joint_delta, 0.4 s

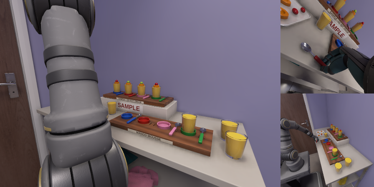R joints -65 10 -3 119 -47 52 108, 323 292 13, 0 0 -100, 97 -25 0, 11, tips 13 26 105, 20 50 105, 5 49 105. Torso joints 440. Base. Camera -40 -154 283, 83 51 -21, 52 -85 0

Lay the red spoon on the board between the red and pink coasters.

R523446487485537569460489t501514496i499493498m500494498
